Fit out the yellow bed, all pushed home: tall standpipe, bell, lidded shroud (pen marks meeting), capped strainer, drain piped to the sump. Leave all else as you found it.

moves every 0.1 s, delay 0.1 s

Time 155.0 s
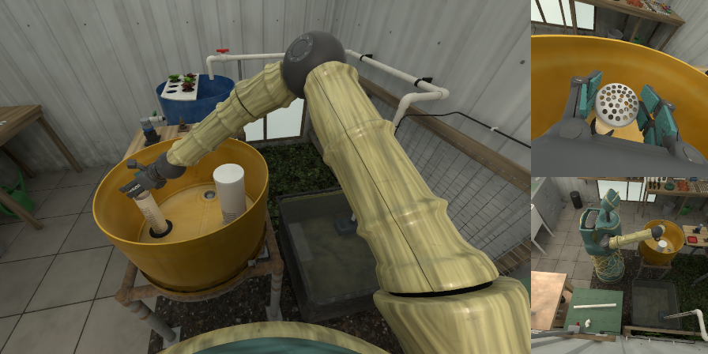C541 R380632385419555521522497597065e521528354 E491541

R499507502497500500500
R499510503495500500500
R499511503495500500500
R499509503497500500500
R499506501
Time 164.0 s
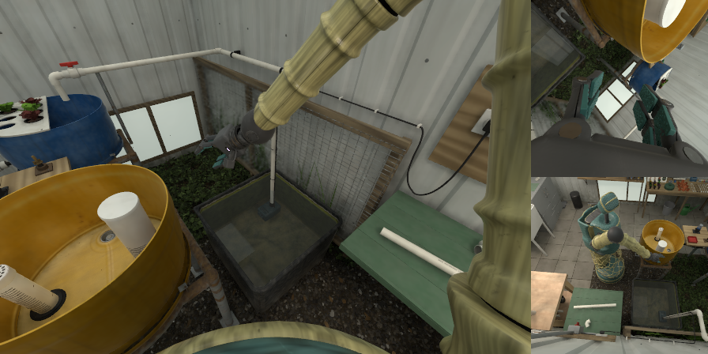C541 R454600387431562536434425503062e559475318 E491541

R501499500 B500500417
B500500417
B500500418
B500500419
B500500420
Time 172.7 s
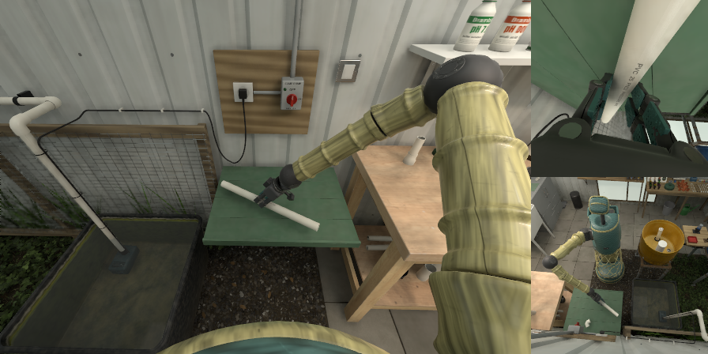C541 R495674407455584531443500418033e595537354 E491541

R485500497501521500500
R485501497500523500500
R486501498500524500500
R487501499501524500500e487523509
R488502500501524500500e482520510
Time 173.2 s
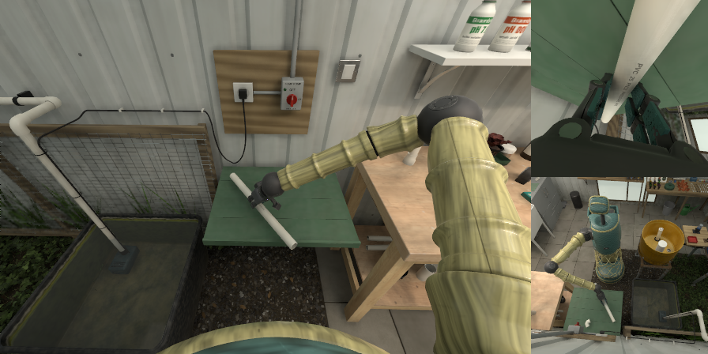C541 R488675406470584546416500445033e602557357 E491541

R489502502501524500500e476515511
R490501503500523500500e471510511
R491502504500523500500e471510510
R492502505501524500500e472510509
R493503505501523499500e470512509
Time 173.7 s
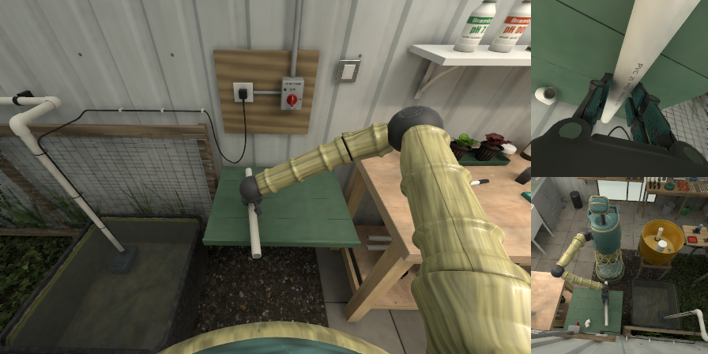C541 R483675407493583555401500488033e589565363 E491541

R493501506500521499500
R495500504500516500500
R497501502501510500500
R498499501501505500500
hold
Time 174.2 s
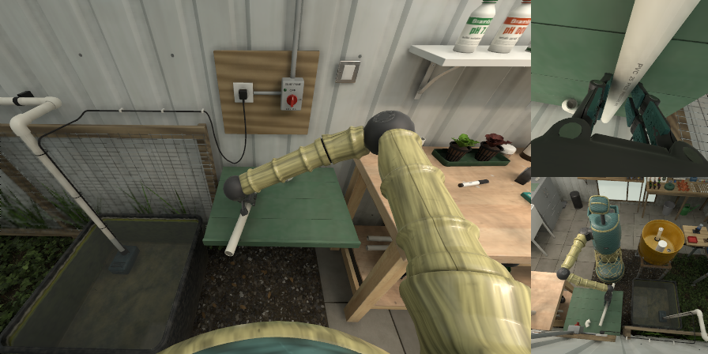C541 R480677410513583555403500523033e577569366 E491541

hold
hold
R501506500e501506500
R501513500499500501500e502510500
R500515500e500511501
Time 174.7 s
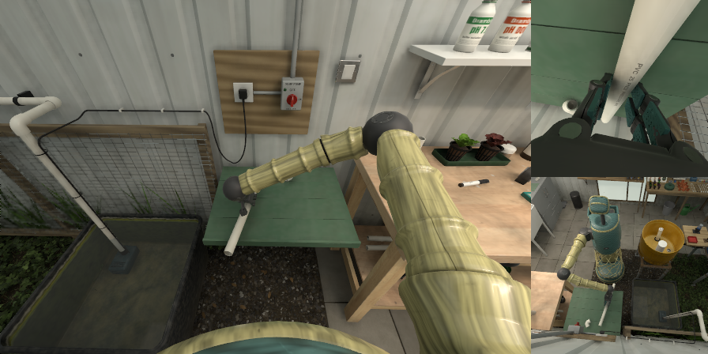C541 R480677410514583555403500524033e576570366 E491541

R500512500e498509500
R500508499
hold
R500501501499500500500
hold
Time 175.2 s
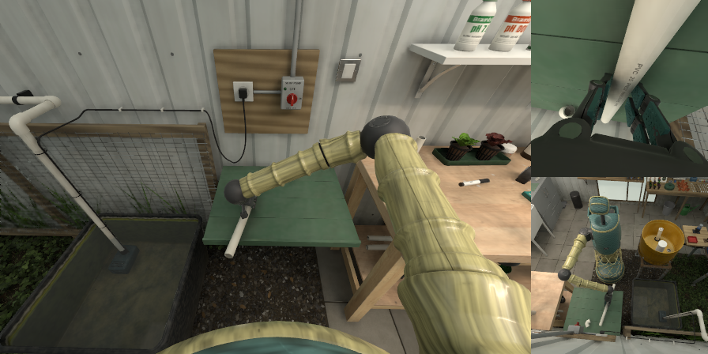C541 R480682410513583554403499524033e576573366 E491541

R500501500499500500529
hold
R500500500500500500500
hold
R499498500
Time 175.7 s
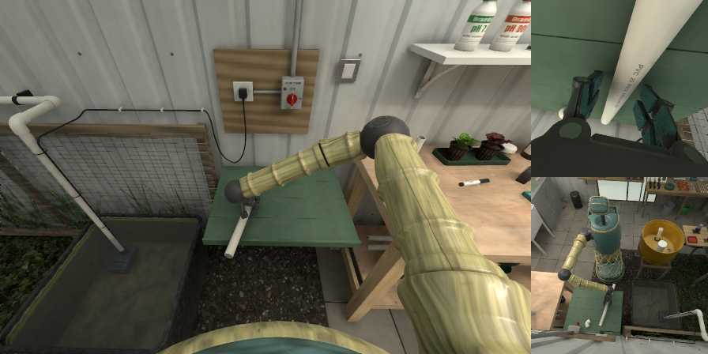C541 R480682410513583554403500524062e576573366 E491541

R499493499
R499486497
R499474495e507484498
R499465494e509480497
R501463496499502501500e511479496
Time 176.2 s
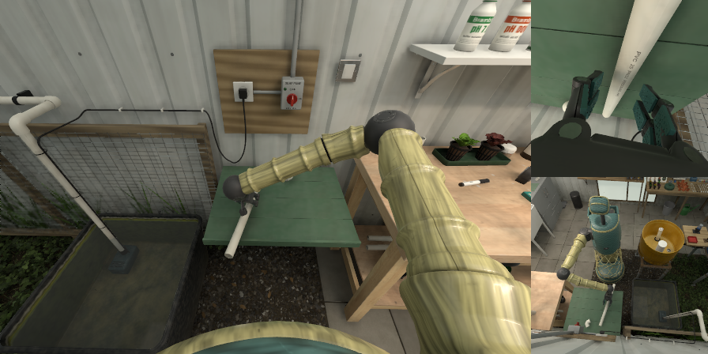C541 R480674408513583554403500524062e577569366 E491541

R504468499498505502496e511483496
R509475506496510505500e514491496
R515484512493514507500e521498495
R519492516492517509500e521504495
R521496519491519510500e521508495
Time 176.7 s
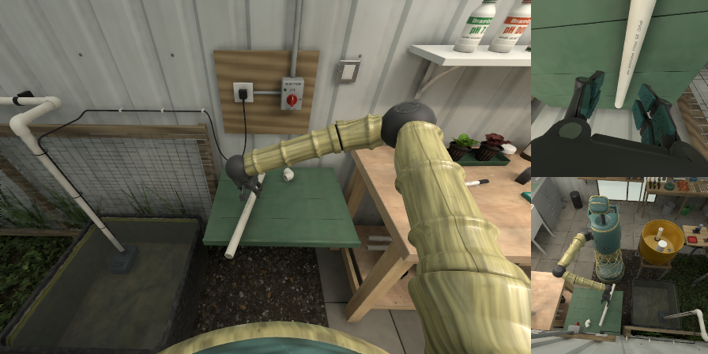C541 R485661411514588545409494540058e585563364 E491541

R520497521491520511500e521511495
R520497521491520511500e522510494
R520498520492520511500e518511495
R520498520492520510500e519511494
R520499521493520510500e516512495
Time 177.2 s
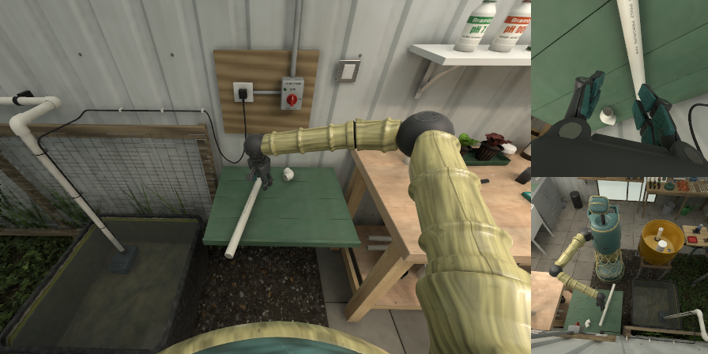C541 R496660422508597525433487573058e596568361 E491541

R519499521494521510500
R518501521495521510500
R518501521495521510500
R517501521496522510500e511512496
R517501522497522509500e512513495
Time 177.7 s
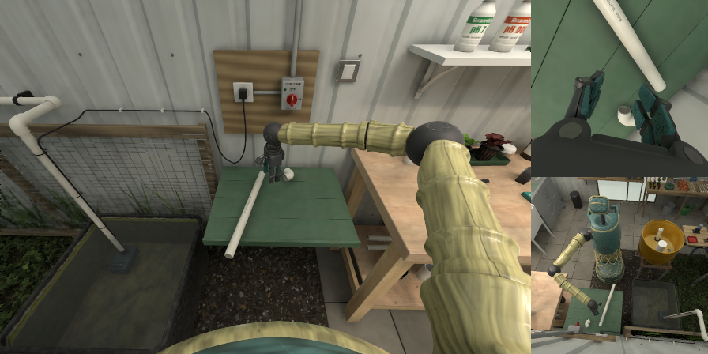C541 R507660434496599512470487594058e603573358 E491541

R516503521497522508500e509512496
R514503521498522508500
R514505521499522508500
R514503521500523508500
R513505520500523507500e506510497
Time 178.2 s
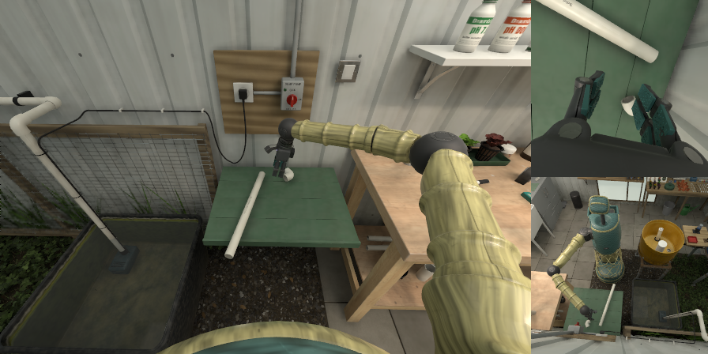C541 R515662444486598511509490599058e607579356 E491541

R512506520500523506500
R512507521500523506500
R511505521501524506500
R511506519501524506500e501505499
R511506520501523506500e500509500
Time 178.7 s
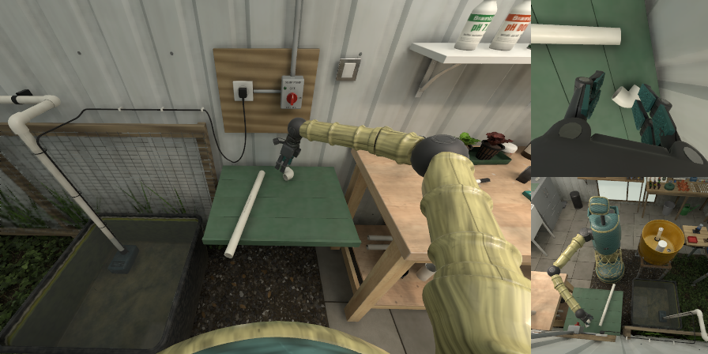C541 R522663456481596519552494585058e609581356 E491541

R512507520501522505500
R510507518500520505500
R507501514501515504500
R504501508501509502500
R502500504
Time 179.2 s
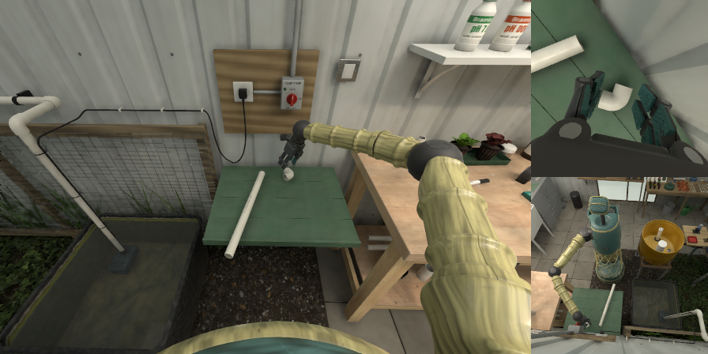C541 R527668466480594527581500559058e608584356 E491541

R501501501500501500500
hold
hold
R500505502
R501512504501501500500
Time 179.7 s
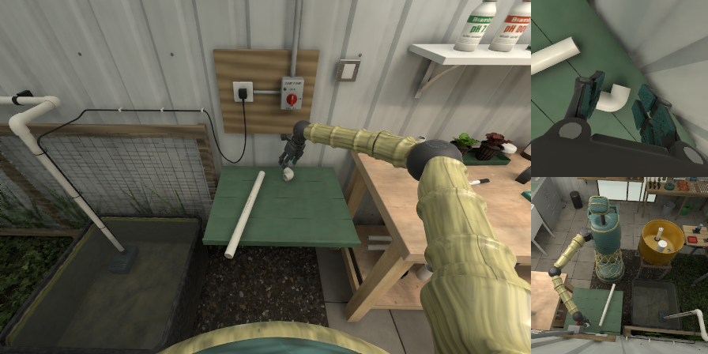C541 R528668467480594528583501556058e608585356 E491541

R502519506e495513501
R501522507501501499500e492515502
R499523507
R496521506
R496517505
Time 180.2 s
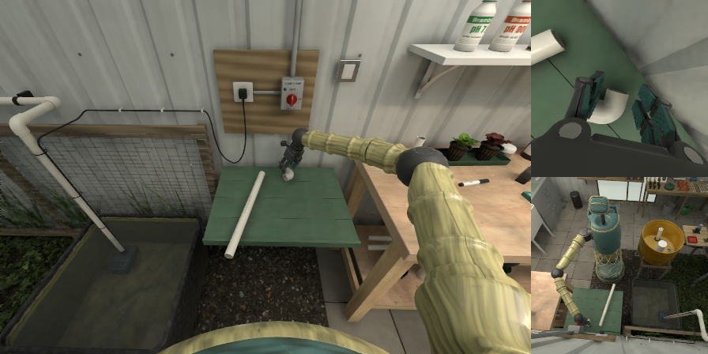C541 R528680471481594529584500555058e603591357 E491541

R497513504
R498506502
hold
hold
R500499499500500500472
